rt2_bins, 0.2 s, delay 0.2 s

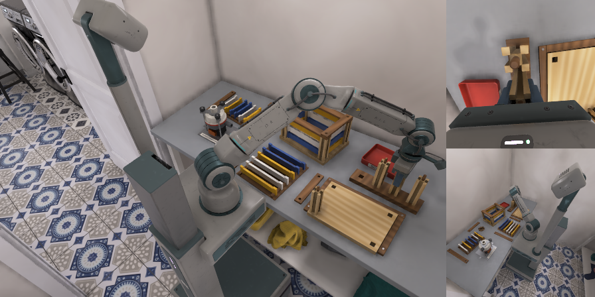R 511 -450 96, 0 0 -100, -100 1 0, 30. Base. Camera -329 -557 975, 45 57 -69, 70 -71 -13

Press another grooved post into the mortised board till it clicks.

0 115 126 144 128 128 128 210 128 128 128
